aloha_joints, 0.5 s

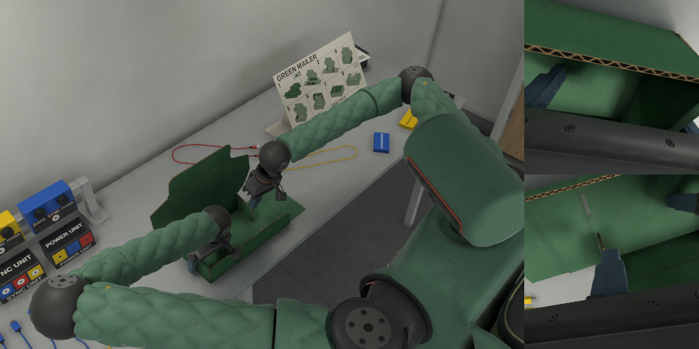R joints 80 43 -94 122 67 -72 84, 660 -59 104, 22 20 -96, 1 98 20, 0. L joints 93 40 -120 120 63 -65 86, 660 134 18, 23 2 -97, 4 100 3, 109. Torso joints 685. Base. Camera -109 674 1296, 50 -50 -71, -71 -70 0
[1.631, 0.705, -2.087, 2.095, 1.093, -1.140, 1.497, 0.99, 1.394, 0.748, -1.635, 2.130, 1.166, -1.251, 1.464, 0.00, 0.685, 0.000, 0.000, 0.000]

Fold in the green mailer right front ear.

[1.627, 0.686, -2.098, 2.084, 1.086, -1.164, 1.507, 1.00, 1.436, 0.820, -1.677, 2.285, 1.337, -1.440, 1.515, 0.00, 0.683, 0.000, 0.000, 0.000]
